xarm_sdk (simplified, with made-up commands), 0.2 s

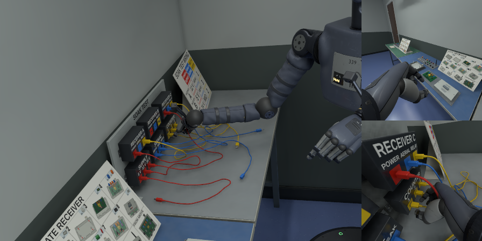R 497 -656 62, 47 -48 -74, -71 -70 0, 12, tips 15 27 124, 15 66 125, 7 43 74, -10 40 66, -22 39 60. L 533 277 385, 41 -52 -75, -89 -40 -21, 11, tips 15 -28 124, 15 -65 126, 6 -43 74, -10 -40 66, -22 -39 59. Base. Camera 1181 953 953, -37 -82 -43, -87 47 -15
right.set_servo_cartesian([497.4, -655.6, 62.0, 180.0, -42.0, -45.4])
right.set_gripper_position(110)
right.move_thumb(15.4, 27.5, 124.0)
right.move_index(15.4, 66.3, 125.4)
right.move_middle(6.5, 43.4, 74.2)
right.move_ring(-9.9, 40.5, 66.1)
right.move_little(-21.5, 38.7, 59.9)
left.set_servo_cartesian([533.4, 276.8, 384.5, -164.3, -39.2, -75.7])
left.set_gripper_position(95)
left.move_thumb(14.8, -28.2, 124.2)
left.move_index(15.4, -64.7, 125.7)
left.move_middle(6.2, -43.3, 74.0)
left.move_ring(-9.6, -39.8, 65.7)
left.move_little(-21.7, -39.4, 59.4)
base.move(0.0, 0.0, 0.0)

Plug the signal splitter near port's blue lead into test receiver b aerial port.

right.set_servo_cartesian([500.5, -658.5, 59.9, 180.0, -42.1, -45.4])
right.set_gripper_position(105)
right.move_thumb(15.5, 27.4, 123.9)
right.move_index(15.0, 65.3, 125.1)
right.move_middle(6.5, 43.6, 74.2)
right.move_ring(-9.9, 40.5, 65.4)
right.move_little(-21.3, 38.7, 60.0)
left.set_servo_cartesian([533.4, 276.9, 384.5, -164.3, -39.2, -75.7])
left.set_gripper_position(96)
left.move_thumb(15.1, -27.8, 124.2)
left.move_index(15.2, -64.5, 125.6)
left.move_middle(6.1, -43.4, 74.2)
left.move_little(-21.5, -39.4, 59.4)
